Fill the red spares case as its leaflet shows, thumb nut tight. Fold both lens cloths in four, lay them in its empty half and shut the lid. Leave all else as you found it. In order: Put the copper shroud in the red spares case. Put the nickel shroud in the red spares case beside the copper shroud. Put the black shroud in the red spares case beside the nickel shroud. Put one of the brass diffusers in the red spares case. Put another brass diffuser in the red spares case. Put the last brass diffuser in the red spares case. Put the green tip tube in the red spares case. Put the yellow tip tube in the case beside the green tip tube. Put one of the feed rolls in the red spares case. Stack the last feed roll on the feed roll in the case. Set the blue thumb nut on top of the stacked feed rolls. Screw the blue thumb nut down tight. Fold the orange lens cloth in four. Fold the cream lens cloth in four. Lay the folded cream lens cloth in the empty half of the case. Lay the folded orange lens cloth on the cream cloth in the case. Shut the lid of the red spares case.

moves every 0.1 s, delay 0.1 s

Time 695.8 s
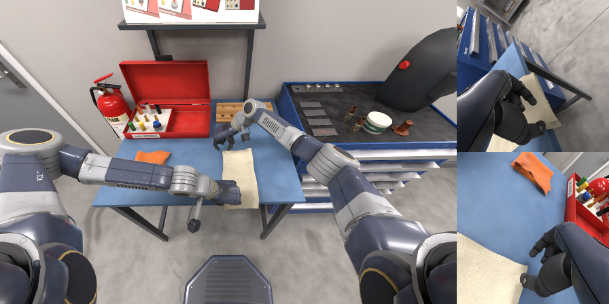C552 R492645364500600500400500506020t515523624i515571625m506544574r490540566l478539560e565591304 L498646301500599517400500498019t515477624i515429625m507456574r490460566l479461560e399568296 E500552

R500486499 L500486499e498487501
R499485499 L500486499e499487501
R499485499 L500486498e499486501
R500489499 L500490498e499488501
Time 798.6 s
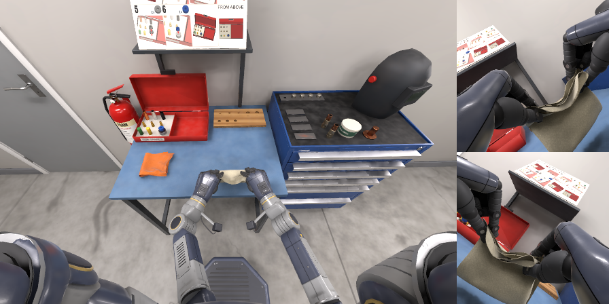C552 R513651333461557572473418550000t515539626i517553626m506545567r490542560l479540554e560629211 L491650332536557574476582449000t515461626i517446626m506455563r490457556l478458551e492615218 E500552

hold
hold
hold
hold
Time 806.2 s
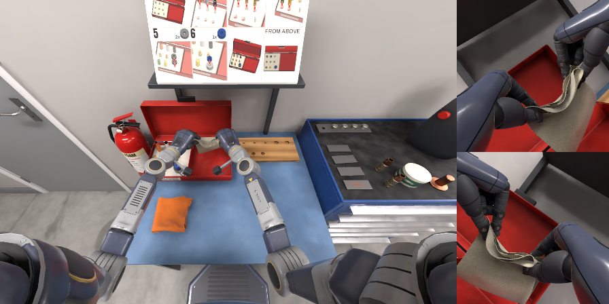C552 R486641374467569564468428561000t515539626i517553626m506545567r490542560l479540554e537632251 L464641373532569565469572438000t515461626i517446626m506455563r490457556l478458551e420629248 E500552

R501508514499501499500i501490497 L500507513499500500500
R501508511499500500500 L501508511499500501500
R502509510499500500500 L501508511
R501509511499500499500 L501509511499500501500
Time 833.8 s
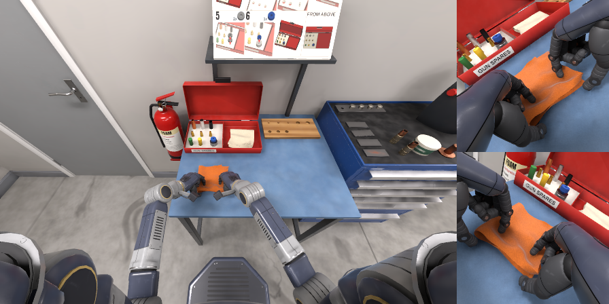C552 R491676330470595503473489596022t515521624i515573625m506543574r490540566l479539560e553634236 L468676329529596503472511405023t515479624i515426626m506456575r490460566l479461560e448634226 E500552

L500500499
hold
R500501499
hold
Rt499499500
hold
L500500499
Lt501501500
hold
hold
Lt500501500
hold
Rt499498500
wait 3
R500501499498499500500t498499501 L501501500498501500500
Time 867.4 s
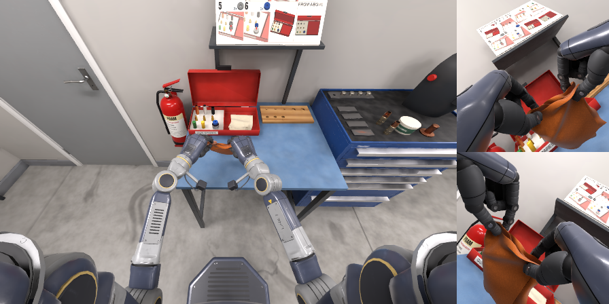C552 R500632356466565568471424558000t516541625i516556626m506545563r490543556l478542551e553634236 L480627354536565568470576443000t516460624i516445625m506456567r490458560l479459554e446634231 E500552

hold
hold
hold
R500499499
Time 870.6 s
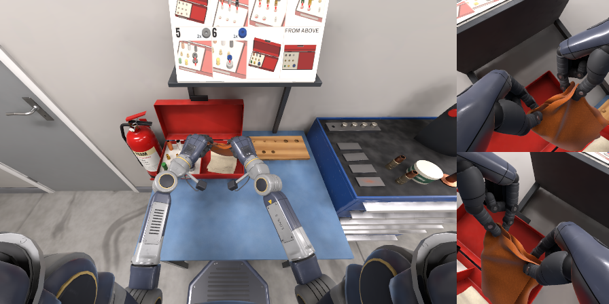C552 R500632356466564568471424558000t516541625i516556626m506545563r490543556l478542551e554634237 L481627354536564568470576443000t516460624i516445625m506456567r490458560l479459554e446634232 E500552

hold
hold
hold
hold
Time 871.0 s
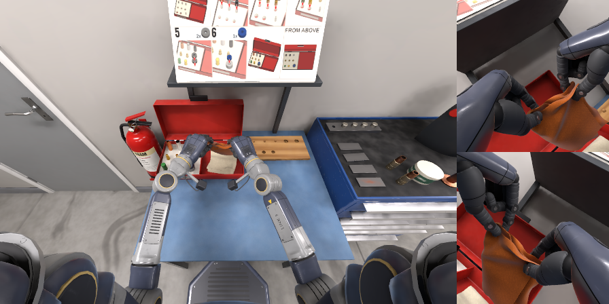C552 R500632356466564568471424558000t516541625i516556626m506545563r490543556l478542551e553634236 L481627354536564568470576443000t516460624i516445625m506456567r490458560l479459554e446634231 E500552

hold
hold
hold
R500502510 L500502509
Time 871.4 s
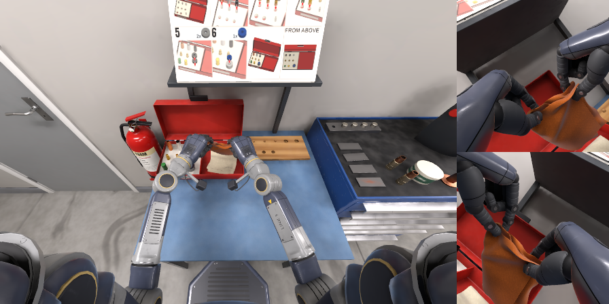C552 R500632356466565568471424558000t516541625i516556626m506545563r490543556l478542551e553634236 L481628354536565568470576443000t516460624i516445625m506456567r490458560l479459554e446634231 E500552

R499505520 L499505520
R499507525500499500500 L499507525500499500500
R499508525 L498507525
R499507524 L499506523
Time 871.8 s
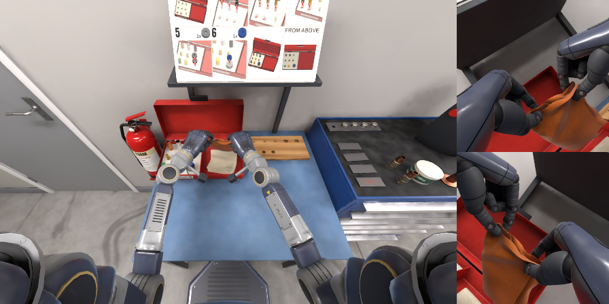C552 R500635365465565568471424558000t516541625i516556626m506545563r490543556l478542551e556634244 L480630363535565568471576442000t516460624i516445625m506456567r490458560l479459554e445634238 E500552

R498506522501499500500 L499506521501499500500
R499507517 L499509516
R501511512 L500512512
R500512509 L500512510
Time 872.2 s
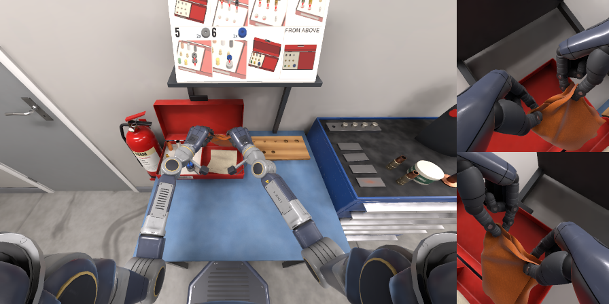C552 R499639375465564568470423557000t516541625i516556626m506545563r490543556l478542551e563631258 L480635372535564568471577443000t516460624i516445625m506456567r490458560l479459554e444634247 E500552

R501512509 L500513509
R500512509 L500513509
R500512508 L500513508
R500511502499500500500 L500511501499500501500
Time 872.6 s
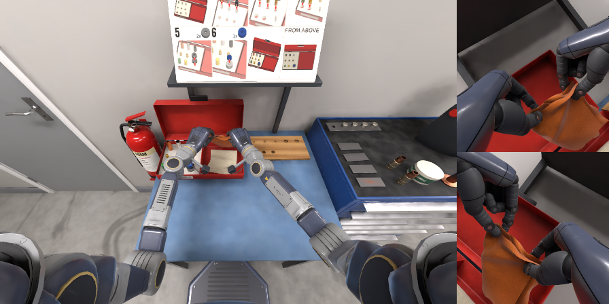C552 R499645379465564568470423557000t516541625i516556626m506545563r490543556l478542551e569627266 L480641377535564568471577442000t516460624i516445625m506456567r490458560l479459554e444633251 E500552

R500509495498500499500 L500509494498500501500
R500508491498500499500 L500509489498500501500
R500507490498500499500 L500509489498500501500
R500508491498500499500 L500510490498500501500
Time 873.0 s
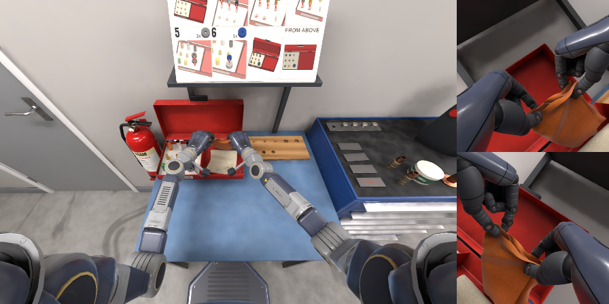C552 R499648377465566567470425559000t516541625i516556626m506545563r490543556l478542551e569627264 L480645374534566567470575441000t516460624i516445625m506456567r490458560l479459554e444634249 E500552

R499509492498500499500 L501509491498500501500
R499509493498500499500 L501509492498500501500
R500508492498500498500 L500510491498500501500
R500507492497500498500 L500510491497500502500
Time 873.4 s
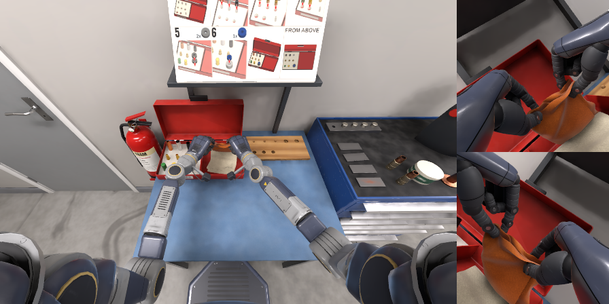C552 R499653374467569564468427561000t516541625i516556626m506545563r490543556l478542551e568629261 L480649370533569565469572438000t516460624i516445625m506456567r490458560l479459554e444634246 E500552

R499507492496500498500 L500509491497500502500
R499507493496500498500 L500509491496500502500
R499508493496500498500 L500510492496500502500
R500508493496500498500 L500510493496500502500
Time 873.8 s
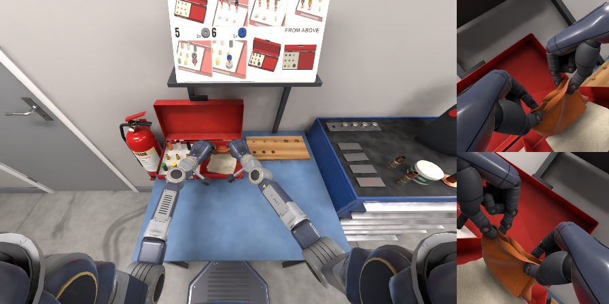C552 R499656371469573560466432565000t515541625i516556626m506545563r490543556l478542551e562631256 L480654367530573561467568434000t516460624i516445625m506456567r490458560l479459554e445634243 E500552

R500509492496500498500 L500510492496500502500
R500508493496500498500 L500509491496500502500
R500507493497500498500 L500509492496500502500
R501505495498500499500 L500505495
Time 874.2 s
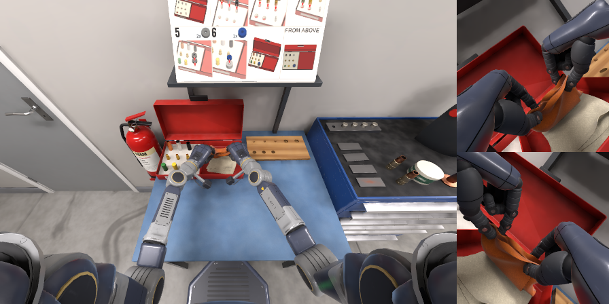C552 R499660368471578556464437569000t515540625i516556626m506545563r490543556l478542551e557633252 L480659364528578556465563430000t516460624i516445625m506456567r490458560l479459554e445634241 E500552

L500501498499500501500
hold
hold
hold
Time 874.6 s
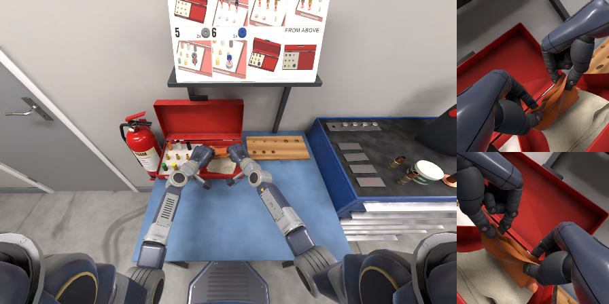C552 R499662367471579555464438570000t516540625i516556626m506545563r490543556l478542551e556633251 L480660363527579555465561429000t516460624i516445625m506456567r490458560l479459554e445634241 E500552

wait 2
R500500499 L500501498
R500501498499500499500 L501503497499500500500
R500503497 L501504497
R499503496498500499500 L500504496498500501500
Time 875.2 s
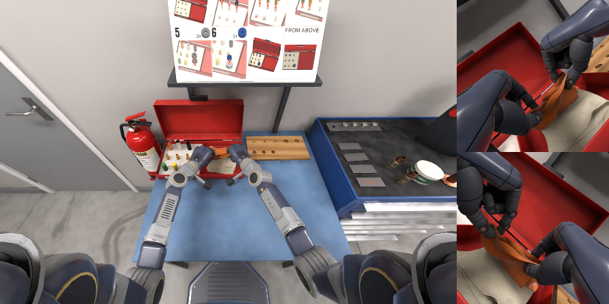C552 R499662367472580554463439570000t515540625i516556626m506545563r490543556l478542551e555633251 L480661362527579554465561429000t516460624i516445625m506456567r490458560l479459554e445634240 E500552

R500503496 L500504496
R499503496499500499500 L500504496499500501500
R500504497498500499500 L500504496498500501500
R500504497498500499500 L501504496498500501500
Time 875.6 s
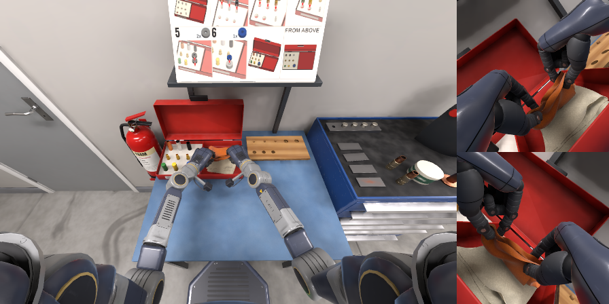C552 R499664366473581552463441572000t515540625i516556626m506545563r490543556l478542551e554633250 L480663361526581552464559427000t516460624i516445625m506456567r490458560l479459554e445634240 E500552

R500503497 L500504497498500501500
R500504496499500499500 L500504497
R500503496498500499500 L500504497499500501500
R500503496498500499500 L500504496498500501500
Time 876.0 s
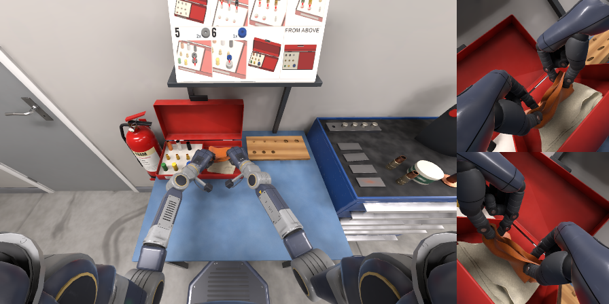C552 R499666365474583550462444573000t516540625i516556626m506545563r490543556l478542551e554634250 L480665360525583550463556426000t516460624i516445625m506456567r490458560l479459554e445634240 E500552

R501503497498500499500 L500504496
R501504497 L500504496499500501500
R499503497499500499500e495500499 L500505497499500501500
R499503497499500499500e494500499 L501504497498500501500
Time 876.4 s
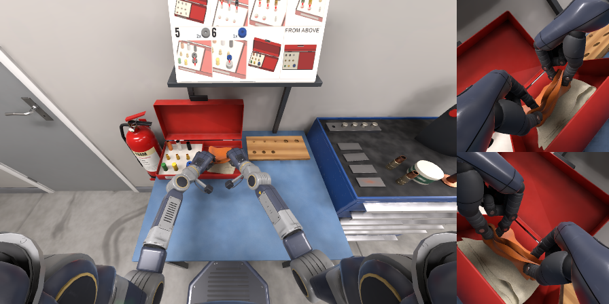C552 R499668364475584548461446575000t516540625i516556626m506545563r490543556l478542551e553634249 L480667359524584548462554425000t516460624i516445625m506456567r490458560l479459554e445634239 E500552

R500503497498500499500e496500499 L500504497
R501504497e497500500 L500504498499500500500
R500504497499500500500e497500500 L500505497499500501500
R500504497499500500500 L500504497499500501500
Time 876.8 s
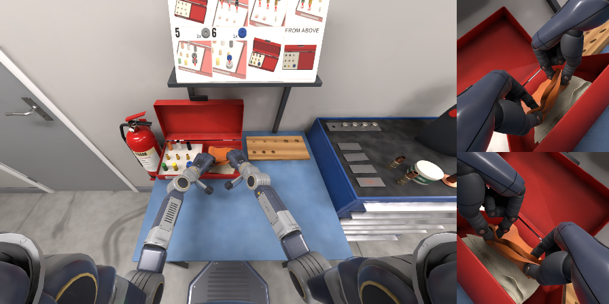C552 R499670363476586546461448576000t516540625i516556626m506545563r490543556l478542551e551634248 L480670358523586546462552423000t516460624i516445625m506456567r490458560l479459554e445634239 E500552

R500503497499500499500 L501504497498500501500
R500502497499500499500 L500503498
R500501498 L500501498
hold
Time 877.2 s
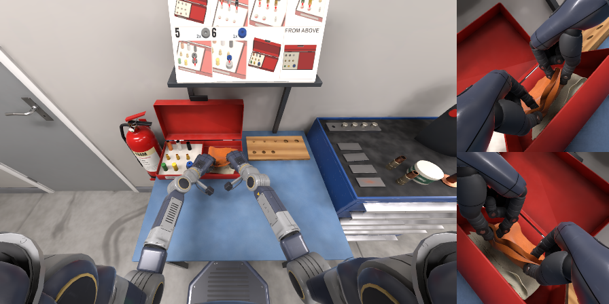C552 R499671362477586545460450577000t516540625i516556626m506545563r490543556l478542551e551634248 L480671357522587545461550423000t516460624i516445625m506456567r490458560l479459554e445634239 E500552

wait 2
R500499500t500511496i502488496r500500501 L501499500t500498499i501503499l500501501
R499498500t500503498i501495498m500501503r500499504l501498502 L501498500t499502500i500499500m500500502r500500502l501501502
Rt500495499i500503499m500497506r500498508l501499504 L501497500t499507500i499495500m500500505r500502504l500502503
R499497499t499492500i499506500m500499506r500499506l501498505 L501497500t499508501i499493501m500500505l501502503
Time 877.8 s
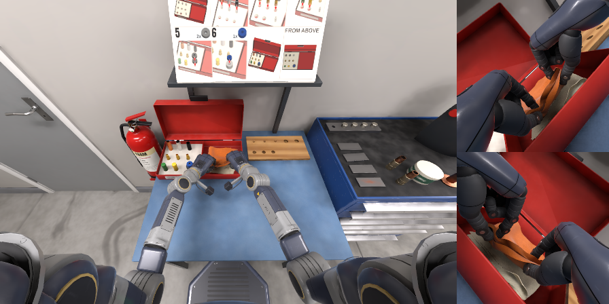C552 R499671362477586545460450577000t516540625i516556626m506545564r490542557l478541551e551634248 L480671357522587545461550422000t516460624i517445625m506456568r490459561l479460555e445634239 E500552

R499497499t499492500i499507500 L501497500m500501504r500501503l500501503
R499497499m500500502r500500502 L501496500t500505500i499496500m500500502r500500502
R500496499t500492500i499508500m500500502r500500502l500500502 L500495499t500507500i499493500
R502495498m500500502 L498495497r500500501l500499501
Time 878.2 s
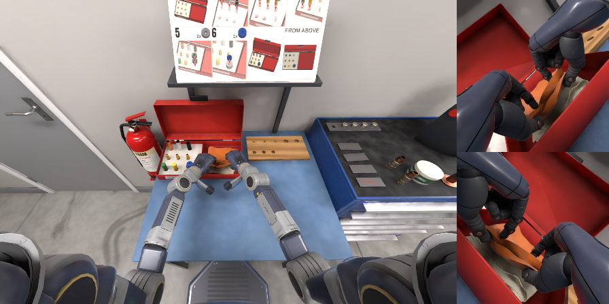C552 R498670362477587545460450577006t515532624i515562626m506544570r490541563l479539556e550634248 L480670358522587545461550422006t515468624i515438626m507457574r490460565l479462558e445634239 E500552

R503495497m500500502r500500501l500500502 L497495496
R503495496i500501500m500500502r500499501 L497495497
R503495496m500500502l501500502 L497495497
R503495497 L497495497
